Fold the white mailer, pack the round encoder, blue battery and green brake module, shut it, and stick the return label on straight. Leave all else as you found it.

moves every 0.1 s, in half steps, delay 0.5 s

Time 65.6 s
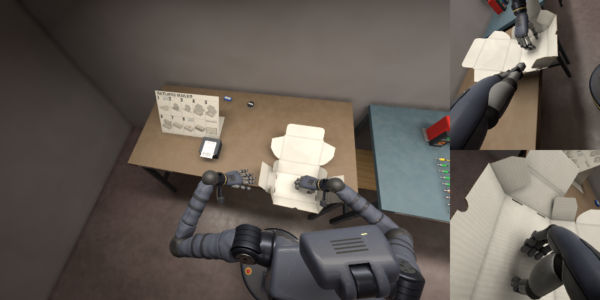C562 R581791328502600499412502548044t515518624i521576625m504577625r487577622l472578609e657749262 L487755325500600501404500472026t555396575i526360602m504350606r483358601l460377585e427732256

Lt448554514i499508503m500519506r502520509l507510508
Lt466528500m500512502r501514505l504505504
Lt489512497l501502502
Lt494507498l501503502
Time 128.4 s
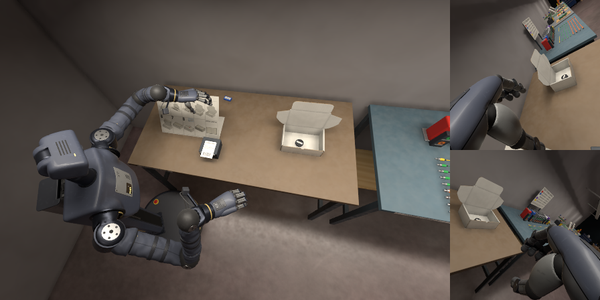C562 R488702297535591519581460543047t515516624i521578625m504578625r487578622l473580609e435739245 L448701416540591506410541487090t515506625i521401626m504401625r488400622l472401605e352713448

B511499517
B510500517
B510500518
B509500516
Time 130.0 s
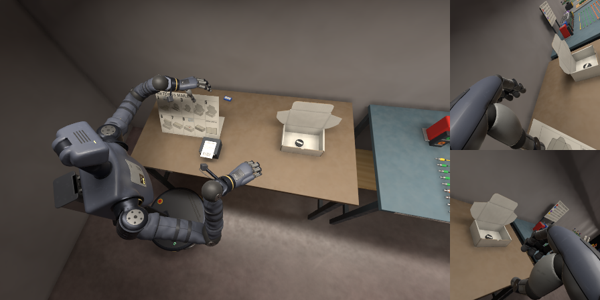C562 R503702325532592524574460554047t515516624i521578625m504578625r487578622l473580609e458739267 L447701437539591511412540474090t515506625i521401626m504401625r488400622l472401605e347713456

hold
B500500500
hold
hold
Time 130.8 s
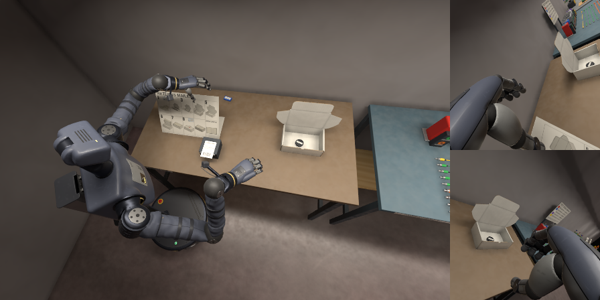C562 R504702328532592525573460555047t515516624i521578625m504578625r487578622l473580609e460739269 L446701439539591512413540473090t515506625i521401626m504401625r488400622l472401605e346713457

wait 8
L471506540496496503500t500498500i500502500m500503500r500503500l500502501
L445514580491490506500t500490500i500511500m500510500r500510500l500508504
L434520597489488504500t500494501i500502501m500501500r500505500l500504502
L435526593491490504500t500500499i500500499m500502500
L440532587491490506500t500499499i500501499m500504500r500503500l500503501
L445534582491488506500t500499499i500507499m500505500
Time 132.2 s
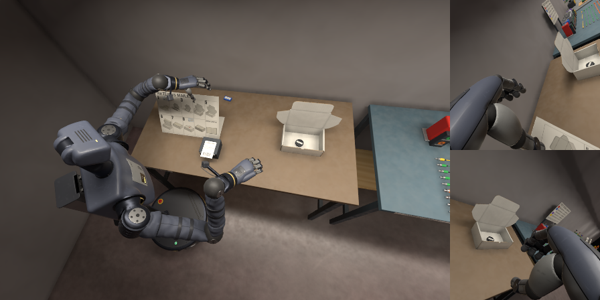C562 R504702328532592525573460555047t515516624i521578625m504578625r487578622l473580609e460739269 L446701439539591512413540473090t515506625i521401626m504401625r488400622l472401605e346713457

L450536577491488506500t500496500i500504500m500504500l500503501
L449542573491490506500t500491501i500504501m500502500
L449550573491490506500t501480499i500508500m500505499
L448560576489488506500t500497500i500502500m500501500
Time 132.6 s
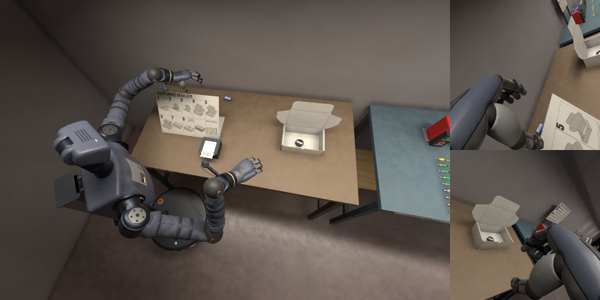C562 R504702328532591525573460555047t515516624i521578625m504578625r487578622l473580609e460739269 L433706458535593508414535464080t515499625i521405626m504405626r488407622l472405607e326710457

L450570575489488506500t500506499i500498499m500499500
L450578575491490506500
L450586575491490506500
L451592573491488506500
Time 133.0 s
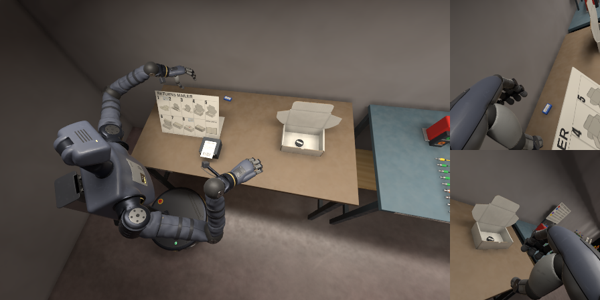C562 R504702328532592525573460555047t515516624i521578625m504578625r487578622l473580609e460739269 L421715475530595504416528454070t515496625i521411626m504411626r488410622l472409608e311704454

L456596564491488506500
L462596557491488506500
L471592547491488506500
L476588535491490506500
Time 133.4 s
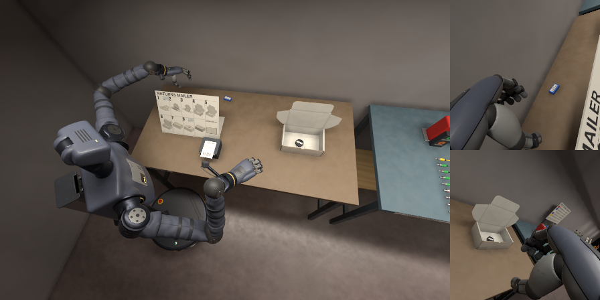C562 R504702328532591525573460555047t515516624i521578625m504578625r487578622l473580609e460739269 L409730492525597498419520445067t515493624i521412625m504411625r488410622l472409608e303697451

L485584519493492505500
L494576509495492505500
L498570502
L500562500
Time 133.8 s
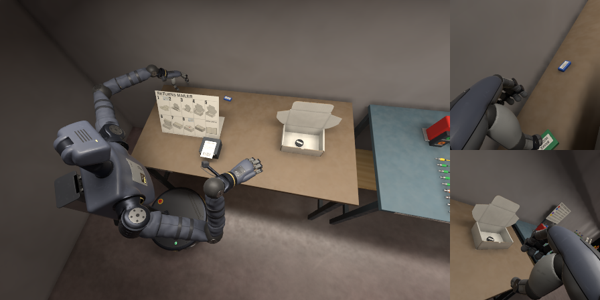C562 R504702328532591525573460555047t515516624i521578625m504578625r487578622l473580609e460739269 L399751506522597493423512437069t515495624i521411625m504411625r488411622l472409608e303699452

L500536500
hold
hold
hold
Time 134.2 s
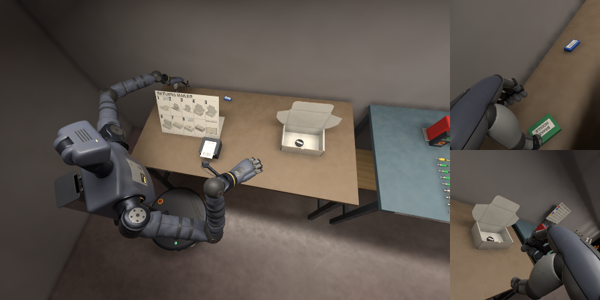C562 R504702328532592525573460555047t515516624i521578625m504578625r487578622l473580609e460739269 L396770512518598488427505432069t515495624i521411625m504411625r488411622l472409608e308708453

hold
L498520500502500502500t500499500i500501500m500501500r500502500l500501500e502500500
L498540500e508510500
L498544500
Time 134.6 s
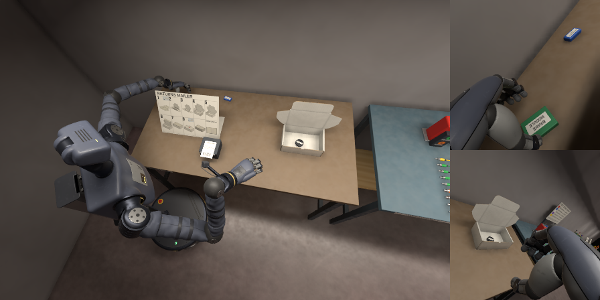C562 R504702328532592525573460555047t515516624i521578625m504578625r487578622l473580609e460739269 L396778512518598488428505431069t515495624i521411625m504411625r488411622l472409608e309712453

L498540500500500502500m500501500l500501501
L500536500
L500530498l500500501
L500518498
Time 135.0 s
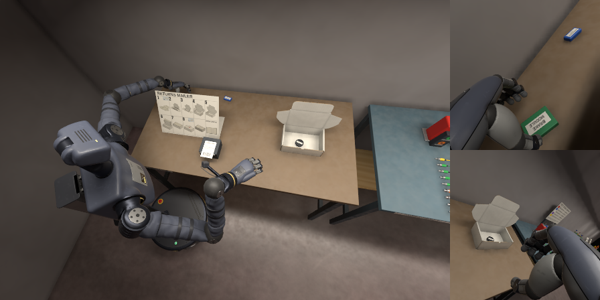C562 R504702328532592525573460555047t515516624i521578625m504578625r487578622l473580609e460739269 L395780512517598489428505431069t515495624i521411625m504411625r488411622l472409609e309712453

hold
hold
Lt500494500i500506500m500504500r500504500l500502500
Lt500486500i500513500m500512500r500512500l500509500
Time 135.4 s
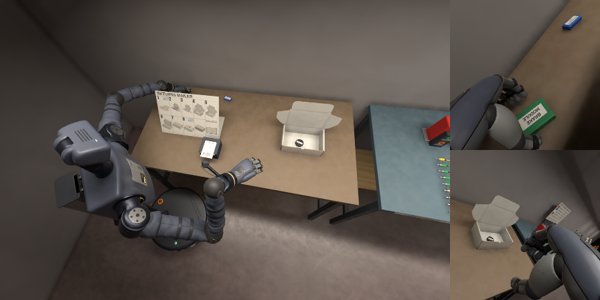C562 R504702328532592525573460555047t515516624i521578625m504578625r487578622l473580609e460739269 L395789512517598489427505431067t515494624i521412625m504412625r488412622l472410609e312716453

Li500513500m500512500r500512500
Lt500488500i500512500m500512500r500512500l499505499
Lt500498500i500501500m500500499r500505500l499504499
Lt501488498i500505499m500500499
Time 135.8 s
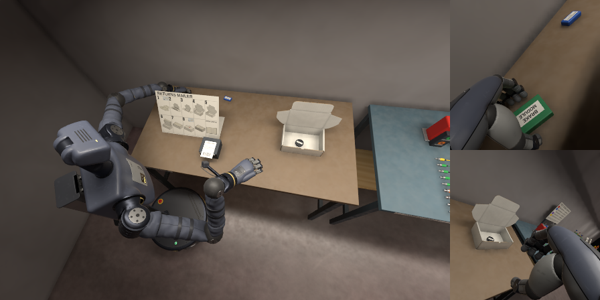C562 R504702328532592525573460555047t515516624i521578625m504578625r487578622l473580609e460739269 L395791512516598489428505431067t515494624i521412625m504413625r488412622l473412610e312717452

Lt502477495i500511498m500502499
Lt502474494i499514497m500505499
Lt502474493i499519496m500508498r500505499l500501500
Lm500509498l500504500
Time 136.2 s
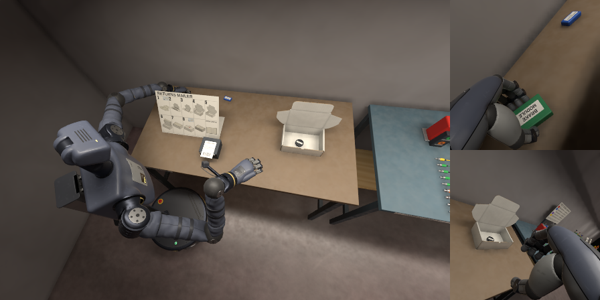C562 R504702328532592525573460555047t515516624i521578625m504578625r487578622l473580609e460739269 L395791512516598489428505431043t515483624i521424625m504426626r488427622l473421610e312717452

L500496500i500520496
L500480500i500519496l500503500
L500462500
L498454500t502473492r500504499
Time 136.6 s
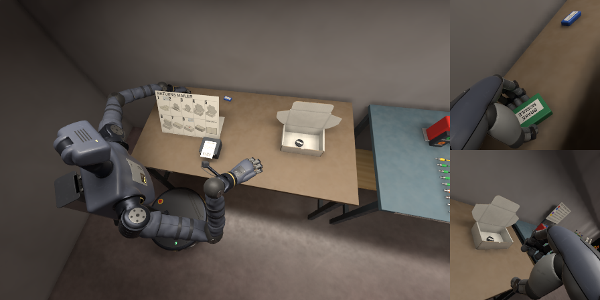C562 R504702328532592525573460555047t515516624i521578625m504578625r487578622l473580609e460739269 L395791512516598489428505431040t515479624i521423625m504425625r488427622l472424609e312717452

L498456498
L500472500
hold
hold
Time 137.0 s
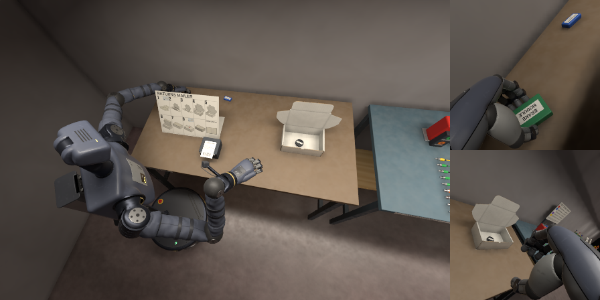C562 R504702328532592524573460555047t515516624i521578625m504578625r487578622l473580609e460739269 L395788512517598490428505431040t515480624i521424625m504426625r488429622l472428609e312716453

hold
L500498498
R500490498e500492500 L500490498e500488500
R500476498e500476500 L500476500e500474500
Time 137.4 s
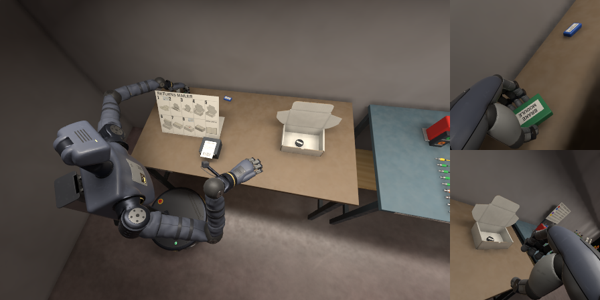C562 R504702328532591525573460555047t515516624i521578625m504578625r487578622l473580609e460739269 L395781512516598490428505431040t515480624i521424625m504426625r487429621l472428609e310712453

R500462500e500462500 L500460500e500462500
R500452500e502452502 L498452498e498454500
R500444498e507448503 L498444498e496450501
R500454498e502456502 L500454500e498458500
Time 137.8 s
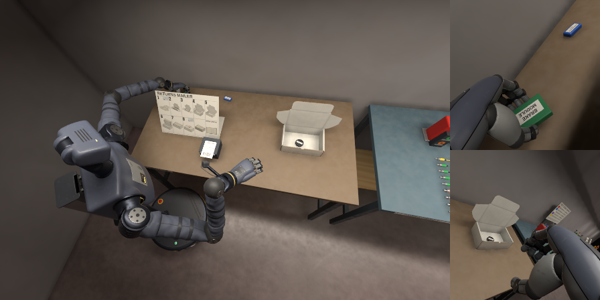C562 R504702328532592524573460555047t515516624i521578625m504578625r487578622l473580609e460739269 L395781512516598489428505431040t515480624i521424625m504426625r487429621l472428609e310712453

R500460500e500460500 L502458500e500460500
R500462500e498462500 L502462500e500460500
R500460500e500460500 L500458500e500458500
R498464500e498464498 L500462500e500462500
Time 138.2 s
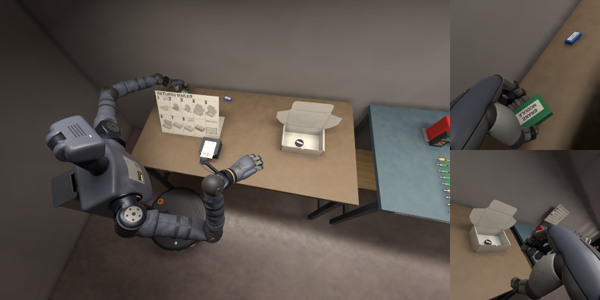C562 R504692328532591525573460555047t515516624i521578625m504578625r487578622l473580609e461731269 L395772512516598489428505431040t515480624i521424625m504426625r487429621l472428609e310704453

R500476498e493474495 L500474500e502468500
Le504486501
hold
L500500500
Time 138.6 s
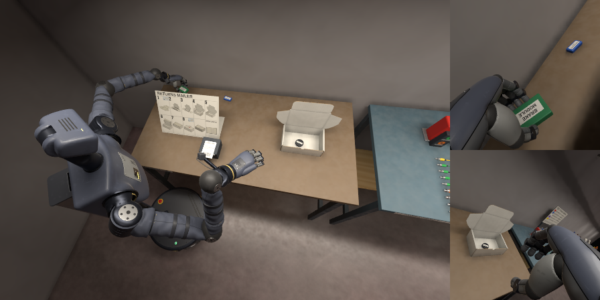C562 R504683328532592525573460555047t515516624i521578625m504578625r487578622l473580609e461721270 L395762512516598489428505431040t515480624i521424625m504426625r487429621l472428609e309694453

hold
hold
L496466499
L492434500
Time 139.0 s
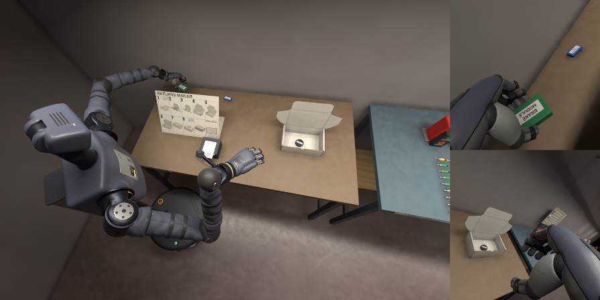C562 R504679328532592525573460555047t515516624i521578625m504578625r487578622l473580609e460715269 L395758512516598489428505431040t515480624i521424625m504426625r487429621l472428609e310688453

L494424501
L498432498500500498500
L499438496504504497500
L501442494505506497500
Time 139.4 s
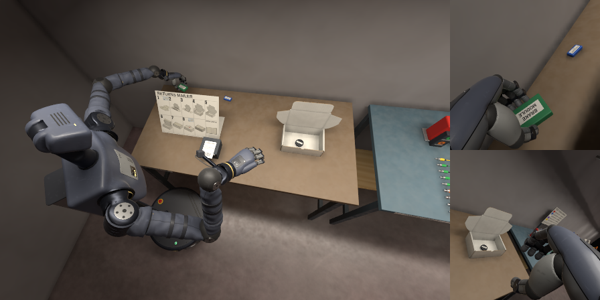C562 R504679328532592524573460555047t515516624i521578625m504578625r487578622l473580609e460716269 L395757512516598489427504431040t515480624i521424625m504426625r487429621l472428609e310688453

L504446489507508495500
L509446482507510495500
L513446475507510495500
L516448470507510495500
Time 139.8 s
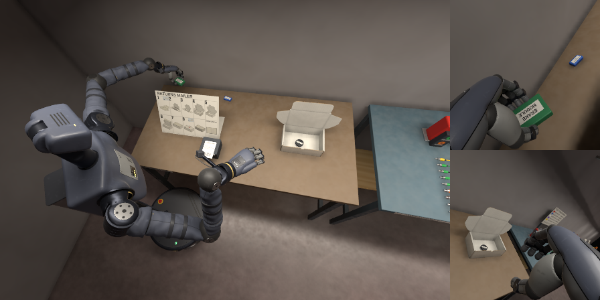C562 R504679328532592525573460555047t515516624i521578625m504578625r487578622l473580609e460716269 L394742512517598490427506431040t515480624i521424625m504426625r487429621l472429609e306681453

L519450464509510494500
L522450459509510494500
L527450454507510495500
L530452447507510495500
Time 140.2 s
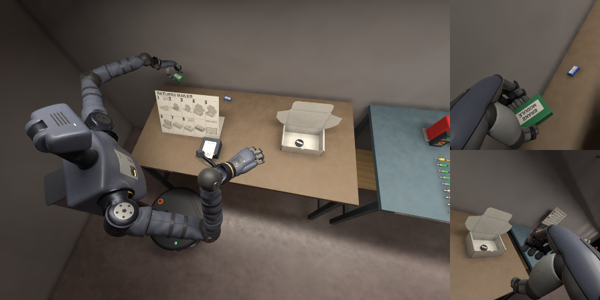C562 R504679328532592525573460555047t515516624i521578625m504578625r487578622l473580609e460716269 L396730509520598494423512437040t515480624i521424625m504426625r487429621l472429609e303675451

L533456442509510494500
L538456437509510494500
L544458432507510495500
L547460427507510495500
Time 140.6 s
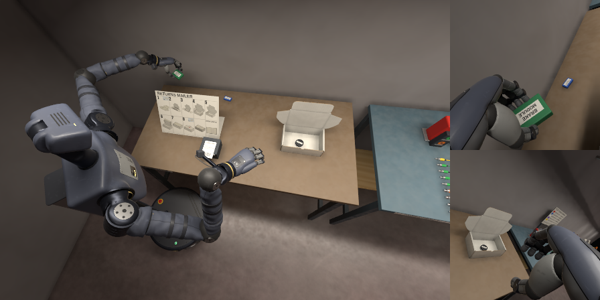C562 R504679328532592525573460555047t515516624i521578625m504578625r487578622l473580609e460716269 L400719501524597499420520444040t515480624i521424625m504426625r487429621l472429609e300670450

L547462421507510495500
L551464418507510495500
L554466414507510495500
L559468409509510494500
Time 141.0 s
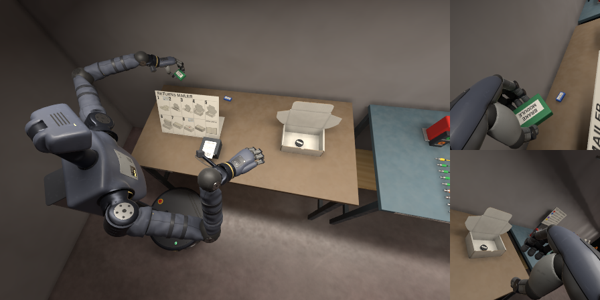C562 R504679328532592525573460555047t515516624i521578625m504578625r487578622l473580609e460716269 L409709488528596504417526452040t515480624i521424625m504426625r487429621l472429609e298668449

L562470404509510494500
R500500500 L565474399507510495500e599564517
L569476394507510495500
L565480399509508494500
